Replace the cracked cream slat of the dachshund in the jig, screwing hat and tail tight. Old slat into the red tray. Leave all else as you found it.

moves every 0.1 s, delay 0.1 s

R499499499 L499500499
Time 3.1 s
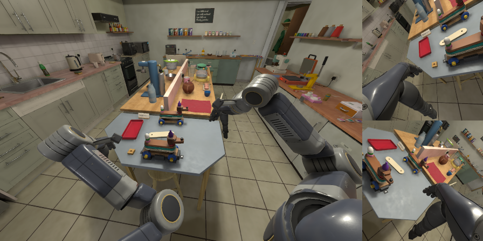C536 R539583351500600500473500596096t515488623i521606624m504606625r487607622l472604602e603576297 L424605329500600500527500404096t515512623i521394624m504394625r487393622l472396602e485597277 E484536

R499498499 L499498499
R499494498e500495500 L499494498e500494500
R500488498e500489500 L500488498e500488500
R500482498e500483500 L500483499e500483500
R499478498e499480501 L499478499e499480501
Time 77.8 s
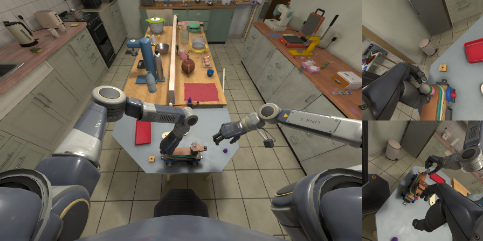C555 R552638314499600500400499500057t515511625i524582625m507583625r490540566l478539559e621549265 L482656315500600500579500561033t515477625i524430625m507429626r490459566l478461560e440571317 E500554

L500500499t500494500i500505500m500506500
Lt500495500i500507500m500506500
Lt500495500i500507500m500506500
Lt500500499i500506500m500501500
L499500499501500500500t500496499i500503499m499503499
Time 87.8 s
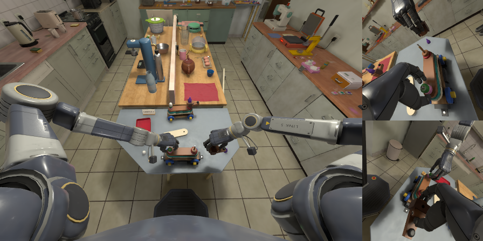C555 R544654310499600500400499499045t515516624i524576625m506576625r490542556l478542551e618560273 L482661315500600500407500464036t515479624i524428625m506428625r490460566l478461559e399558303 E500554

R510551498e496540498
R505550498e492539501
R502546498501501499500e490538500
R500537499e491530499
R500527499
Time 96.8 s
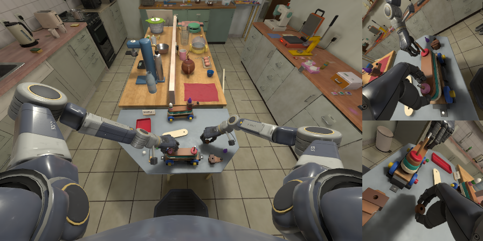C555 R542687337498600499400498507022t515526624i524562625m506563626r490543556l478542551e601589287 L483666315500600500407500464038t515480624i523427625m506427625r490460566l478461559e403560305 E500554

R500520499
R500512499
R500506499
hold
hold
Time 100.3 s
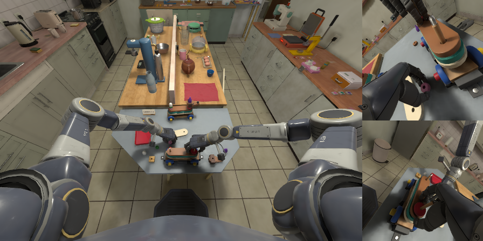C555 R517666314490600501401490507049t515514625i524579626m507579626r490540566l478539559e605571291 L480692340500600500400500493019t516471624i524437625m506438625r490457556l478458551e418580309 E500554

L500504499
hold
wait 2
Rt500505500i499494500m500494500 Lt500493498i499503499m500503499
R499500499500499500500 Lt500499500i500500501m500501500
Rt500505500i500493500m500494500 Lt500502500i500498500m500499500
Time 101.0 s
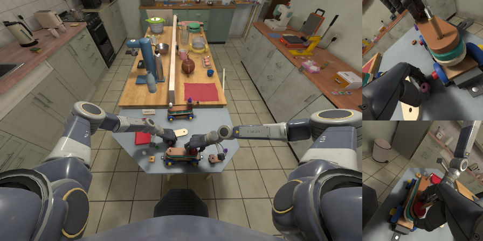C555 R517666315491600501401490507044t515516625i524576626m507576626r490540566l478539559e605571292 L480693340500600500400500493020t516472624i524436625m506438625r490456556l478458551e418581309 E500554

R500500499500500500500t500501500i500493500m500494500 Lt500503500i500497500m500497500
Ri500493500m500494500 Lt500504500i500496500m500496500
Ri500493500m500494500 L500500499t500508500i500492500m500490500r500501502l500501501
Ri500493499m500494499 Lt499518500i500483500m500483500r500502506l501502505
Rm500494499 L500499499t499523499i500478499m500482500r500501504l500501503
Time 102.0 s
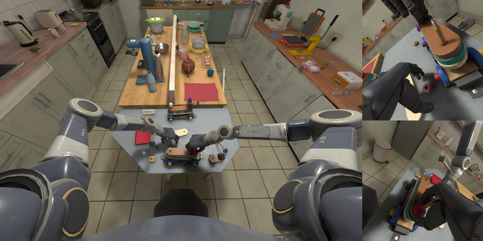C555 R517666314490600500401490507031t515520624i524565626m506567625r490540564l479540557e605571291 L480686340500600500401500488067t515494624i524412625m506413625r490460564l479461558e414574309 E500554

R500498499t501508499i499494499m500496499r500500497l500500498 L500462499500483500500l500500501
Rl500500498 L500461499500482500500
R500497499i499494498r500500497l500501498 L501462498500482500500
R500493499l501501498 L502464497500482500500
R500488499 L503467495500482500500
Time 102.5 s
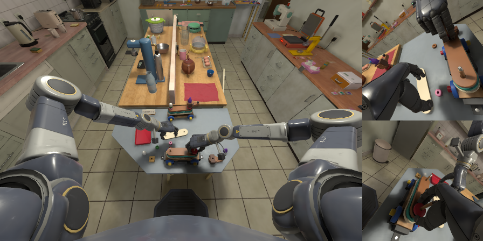C555 R517665315490600500401490507031t515520624i524565626m506567626r490540560l479540554e605570292 L480666340500600500410500456062t515492624i523415626m506415625r490460566l479461559e412552310 E500554

R500482499r500501498l500501498e503487500 L505470492500482500500
R500478499e503484500 L508472490500482500500
R500477499e502483500 L510476487500482500500
R500477499r499501499l500500499e502482500 L512480485500482500500e513485502
R500477499e502483499 L516486481500482500500e507500503
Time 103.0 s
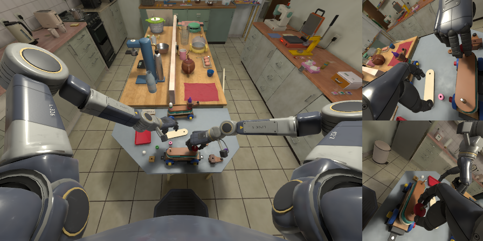C555 R517654315490600501401490507031t515520624i524565626m506566625r490541557l479541552e606560292 L484650335500600500431500428062t515492624i523415626m506415625r490460566l479461559e418537311 E500554

R500477499e503484497 L518491477500482500500e506514506
R503479502e505487494 L520497474500482500500e504528509
R509482508e507495491 L521502474500482500500e506541510
R520493518 L518508476500482501500e515545510
R531505528e508511491 L515513480500482501500e524540509
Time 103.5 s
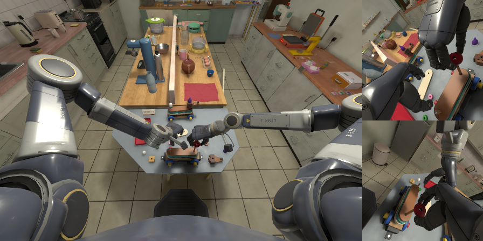C555 R520643318491600501401491507031t515519624i524565625m506566625r490542557l478541551e610556287 L494648322500600500459500409062t515492624i523415626m506415625r490460566l479461559e423554315 E500554

R536516532e509528487 L513519484500482500500e527538506
R535523531e506537488 L510523488501482500500e525537504
R529532526t500510499r500501499e499537495 L506527492501482500500e524536500
R522540521 L502530494500484500500e520533497
R515548514 L499529497500489500500e512526496
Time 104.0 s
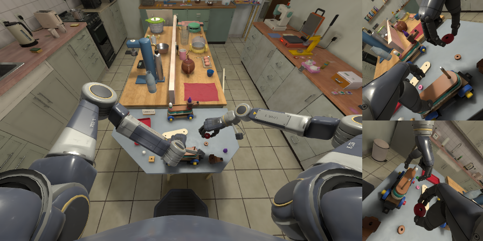C555 R537656333490599500401490507031t514519625i524564625m506566625r490542556l478541551e610573283 L499660315500600500492500400062t515492624i523415626m506415625r490460566l479461559e435574316 E500554

R509550509t501511498m500496498 L499526499e508521495
R504550505t501512498i499494499m500495498 L499520499e505512497
R502547502t501513497l500501500 L499514499500500500500
R501538500i499493498 L499507499
R500527499
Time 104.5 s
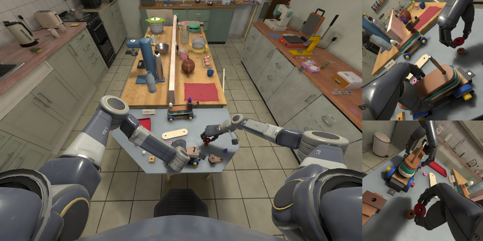C555 R542683337490599500401490507030t514520624i524565626m506566625r490542556l478542551e602592284 L500672315500600500499500400062t515492624i523415626m506415625r490460566l479461559e438581314 E500554

R499517499t501510498i499494498
R499510499t501508499i499495499m500497499r500501500
R499504499
Rt502509499
Rt502510499m500496499
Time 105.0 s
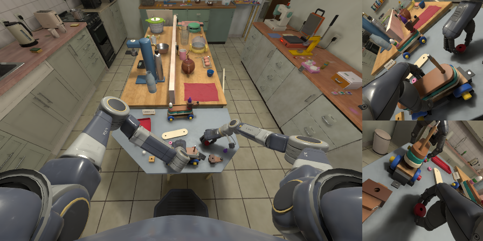C555 R542690338490600501401490507031t514519624i524564626m506566625r490543556l478542551e599595284 L500672315500600500499500400062t515492624i523415626m506415625r490460566l479461559e438581314 E500554

Rt502512498i499494498
Rt501509499i499495499 Lt500495500i500503500m500504500
Rt500503500i500498500m500499500 L500500499t500494500i500504500m500505500
Rt500499500i500501500m500501500 L501500499500499500500i500504500m500505500
Rt500498500i500502500m500502500 Lt500495500i500504500m500505500
Rt500497500i500504500m500504500 Lt500496500i500505500m500505500
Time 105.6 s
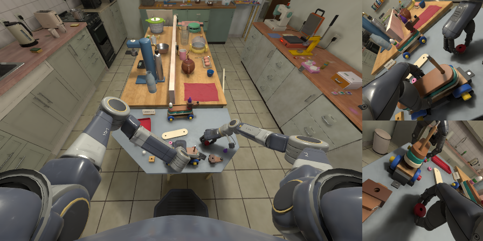C555 R542690338490600501401490507034t514518625i524566626m507567625r490543556l478542551e599595284 L500672315500600500500500400051t515486624i523419626m506421625r490460566l479461559e439581314 E500554

R499495499t500496500i500505500m500505500 Lt500496500i500505500m500505500
R499488499500501500500t501489500i500516500m500513500r500498503l501498503 Lt500501500i500505500m500501500
R500481499500506499500t501485500i500521500m500519500r500499503l500499503 Lt500496500i500502500m500502500
R501477499500512499500t501490500r500498506l500499504 Lt501484498i500507499m500507498r500500498l500500498
R503476498500516499500t500497500r500500504 Lt502473495i499511498m499512497r500500497
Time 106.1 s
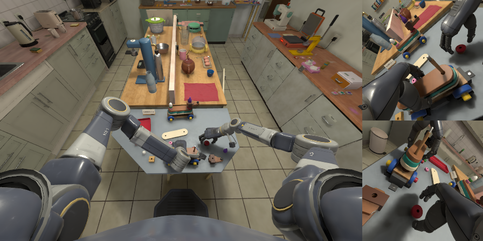C555 R542683338491600501402491516068t515504625i524587626m507587625r490542560l478541554e604590282 L500672315500600500500500400047t515485624i524424626m506423625r490460566l479461559e439581314 E500554

R505477497500517499500r500500504l501498504 Lt502470493i499514497m499514496l501500497
R506478497500518499500t500501500r500500502 Lt503470493i499516497m499515496r500500497
R508479498500518498500r500500502l501499503 L499499500m500516496r500500497l501499498
R510481497499517498500r500500502 L499494500l501499498
R511482496499517499500r500500502 L499489499t503470492m500515496r500500497l500500498
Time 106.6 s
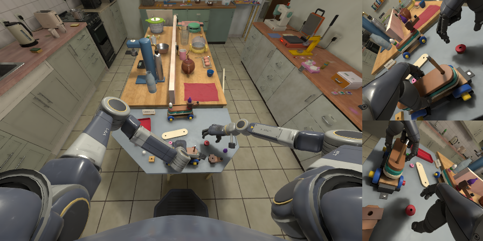C555 R547672337495600503412494548070t515505625i524589626m507589625r490541565l479539559e613574279 L500671315500600500500500400045t515484625i524425626m507424625r490460561l479460555e438581314 E500554

R513482496499518499500r500499501 L499483499l500500498
R515482496499518499500r500499501 L499478499
R516484496499517499500 L499477499r500499497l500499498e497487503
R517485496499517499500 L499478499e498484504
R518485496499517499500 L499478499
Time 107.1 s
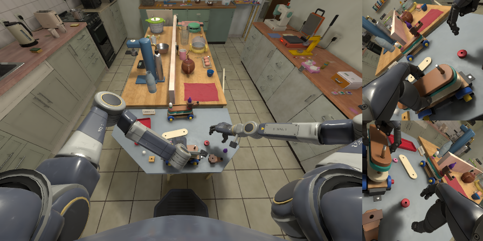C555 R556663335497600502433496574070t515505625i524589626m507589625r490540566l479539559e614555281 L500661315500600500500500400044t515484624i524424626m507424626r490459557l478459552e436574316 E500554

R518485496499517499500 L499478499m499515495r500499499l500499499
R517487496499517499500e494476503 L499478499
R517488496499517499500e498481498 L499478499
R517489495499518499500e501487494 L499477499r499499499
R516492496499517499500e501491495 L500477499
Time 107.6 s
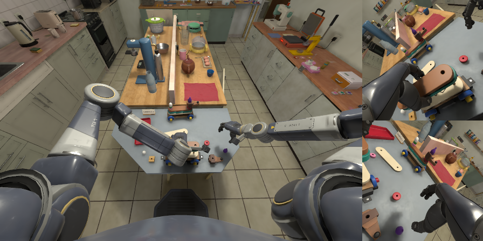C555 R566656333499600501461499592070t515505625i524589626m507589625r490540566l479539559e613542280 L500649315500600500500500400044t515484624i524424626m507424626r490458556l478458551e434568317 E500554

R512497497499514499500e500497498 L503478503500498500500
R507501497499511499500e499500502 L507478511501497500500
R502501498499507500500 L516483524501495500500
L523488534500494500500e517495502
L527494539500494500500e522498502
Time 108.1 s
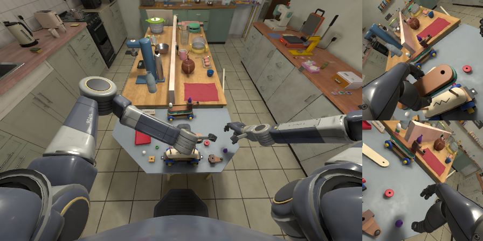C555 R570656332500600499478500598070t515505625i524589626m507589625r490540566l479539559e613541280 L507640325499600500507500400044t515484624i524424626m507424626r490458556l478458551e438563318 E500554

L528498541500493499500e526502501
L527508538500493499500e528507500
L524519535501493500500e530513498
L519530529501492500500e531522495
R499499499 L514540521501492499500e528528492
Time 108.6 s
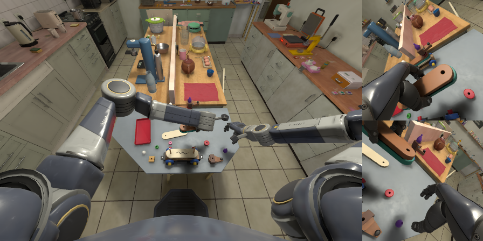C555 R569656332500600499478500597070t515505625i524589626m507589625r490540566l479539559e612541280 L521647345499600500521500402044t515484624i524424626m507424626r490458556l478458551e453568317 E500554

L509547513501492499500e527529490
L505549508501493500500e524531487
L502550504501493500500e523533484
L500551501501494499500e523529483
L499549499501494499500
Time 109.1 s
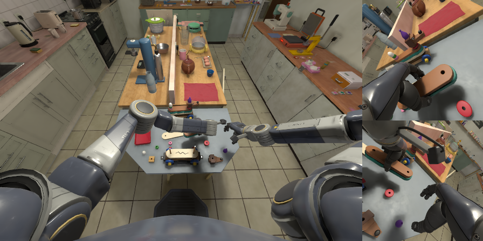C555 R569656332500600499478500597070t515505625i524589626m507589625r490540566l479539559e612541280 L525674350500600500534500406044t515484624i524424626m507424626r490458556l478458551e466585309 E500554

L498543498501495500500
L498533498501497500500
L498524499
L499515499500499500500
L499509498
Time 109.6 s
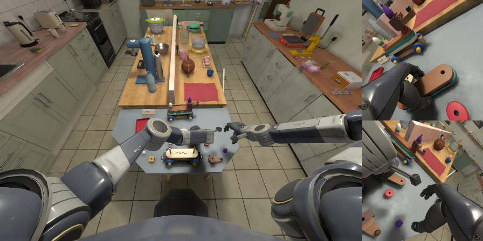C555 R569656332500600499478500597070t515505625i524589626m507589625r490540566l479539559e612541280 L524691350500600500539500408044t515484624i524424626m507424626r490458556l478458551e475595300 E500554

L499503499
L498500499
hold
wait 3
R498499499
R497499499
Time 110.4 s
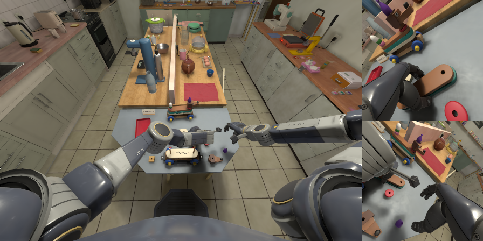C555 R569656332500600499478500597070t515505625i524589626m507589625r490540566l479539559e612541280 L525692350500600500539500408044t515484624i524425626m507425625r490458556l478458551e476596299 E500554

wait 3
Lt501484497i499508498m500507498
Lt499500500i500501500m500501500
L499501499t500501500i500498500m500499500
L499500498t500502500i500497500m500497500
L499495498t500502500i500496500m500496500
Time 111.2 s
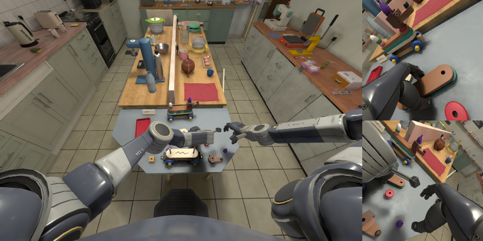C555 R569656332500600499478500597070t515505625i524589626m507589625r490540566l479539559e612541280 L525693350500600500540500408048t515486624i524423626m507423625r490458556l478458551e476596299 E500554

L499489499t500507500i500493500m500492500r500501502l500501501
L499481499t500508500i500491500m500491500r501503503l500500503
L499475499r500502506l500501504e489484514
R499499499 L499468499500502500500r500501504e486479517
L499462499500504500500r500500503l501502505e483477518
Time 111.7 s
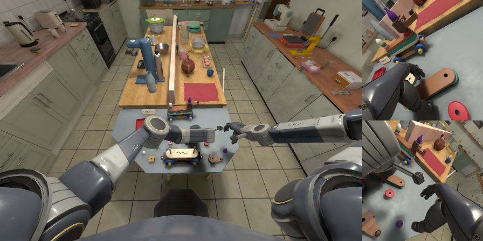C555 R569656332500600499478500597070t515505625i524589626m507589625r490540566l479539559e612541280 L524684350500600500539500408066t515494624i524413626m507413625r490460560l478459555e470589306 E500554

L499455499500505500500t500499500r500500502l501502503e481475518
R499499499 L498451497500505500500t500499500r500500502l501501503e480472517
L495451493500506500500r500500502e477473515
L491453488500507500500r500500502e475473513
L485459479499507500500r500500502l500500501e472474511
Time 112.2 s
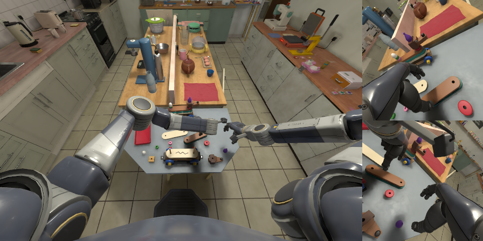C555 R569656332500600499478500597070t515505625i524589626m507589625r490540566l479539559e612541280 L523659348500600501529501404067t515494624i524412626m507412625r490460564l479461559e458574315 E500554

L479468470499507500500e470479508
L475480463500507500500i499500500e469486505
L472491459500506500500e473493502
L471502458499506500500e475499500
L472510459499507500500e481504498
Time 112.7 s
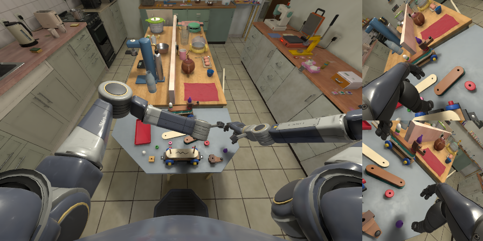C555 R569656332500600499478500597070t515505625i524589626m507589625r490540566l479539559e612541280 L511646331500600501517501401067t515494624i523412626m507412625r490460565l478461560e442567318 E500554

L476522464500507501500
L480533471500507501500
L486541479499507500500e496521495
L492543488499506500500e501520495
L496538495500504500500e504519495
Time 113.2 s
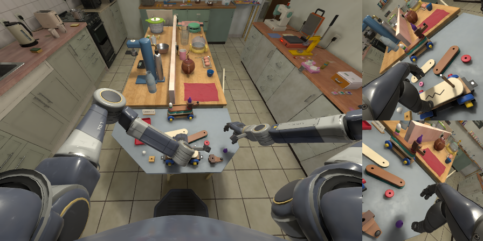C555 R569656332500600499478500597070t515505625i524589626m507589625r490540566l479539559e612541280 L500663316500600500504500400067t515494624i523412626m507412625r490460565l478461560e438577316 E500554

L498531497500503500500e504516496
L499521499e503511497
L499513499e502507498
L499506499
hold
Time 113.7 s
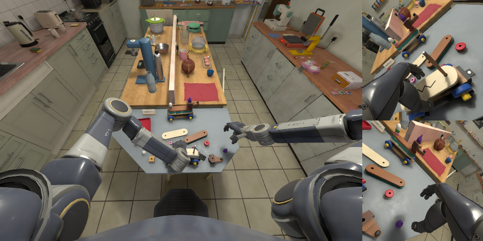C555 R569656332500600499478500597070t515505625i524589626m507589625r490540566l479539559e612541280 L500676315499600500500500400067t515494624i523412626m507412625r490460565l478461560e440582314 E500554

hold
hold
Le493508496
Le481521489
L499500499e475530483
Le475532479
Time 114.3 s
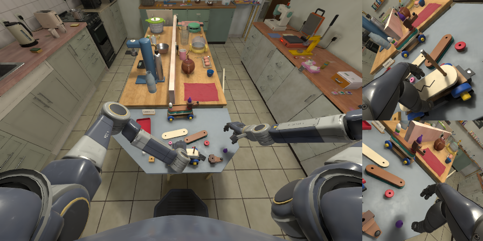C555 R569656332500600499478500597070t515505625i524589626m507589625r490540566l479539559e612541280 L500676315499600500500500400067t515494624i523412626m507412625r490460565l478461560e433590310 E500554

Le478532476
Le480532473
Le483532470
Le486530468
Le490529466
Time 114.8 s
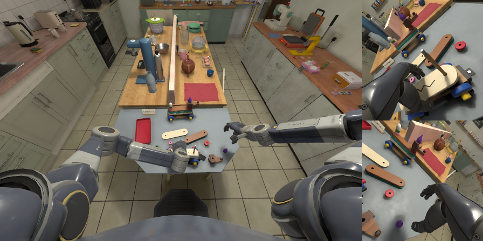C555 R569656332500600499478500597070t515505625i524589626m507589625r490540566l479539559e612541280 L500676315499600500500500400067t515494624i523412626m507412625r490460565l478461560e423608294 E500554

Le493528464
Le496527463
Le500525462
Le503523460
Le506520460
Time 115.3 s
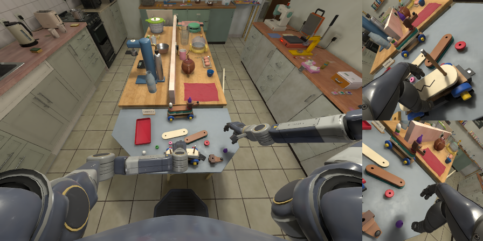C555 R569656332500600499478500597070t515505625i524589626m507589625r490540566l479539559e612541280 L500676315499600500500500400067t515494624i523412626m507412625r490460565l478461560e422622274 E500554

Le510518460
Le513516460
Le515513461
Lt500498500i500501500m500502500e517510464
Lt500495500i500504500m500505500e511506478
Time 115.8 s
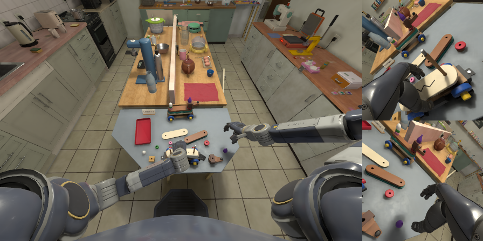C555 R569656333500600499478500597070t515505625i524589626m507589625r490540566l479539559e612541281 L500676315500600500500500400067t515494624i523412626m507412625r490460565l478461560e429630253 E500554

L499499498t500495500
Lt500495500i500504500m500505500
L499500499500500499500t500496500i500504500m500505500
Lt500496500i500505500m500505500
Lt500501500i500505500m500505500
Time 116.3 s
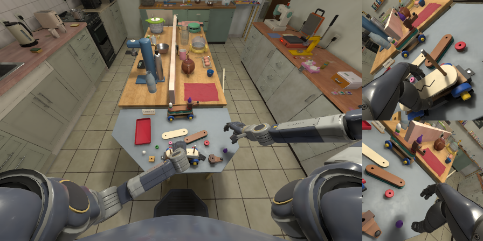C555 R569656333500600499478501597070t515505625i524589626m507589625r490540566l479539559e612541281 L500676315500600500500500400054t515488624i523418626m507419626r490460565l478461560e430630251 E500554

Li500505500m499500500
Lt500493500i500502500m499503499
Lt501480498i500506499m500508498r500499498l501500498
Lt502470494i499511498m500513496r500500497
Lt502470494i499513498m500514496l501500497
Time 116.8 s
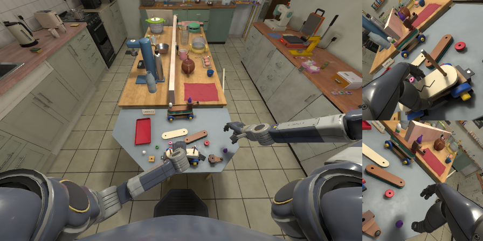C555 R569656333500600499478500597070t515505625i524589626m507589625r490540566l479539559e612541281 L500676315500600500500500400051t515486625i524421626m506421625r490460564l479461559e430630251 E500554

Lt502470493i499515497m499516495r500500497
Lm499516496r500500497l501500497
Lr500500497
L498495499r500500497l500500498
L498490499r500499497l500500498
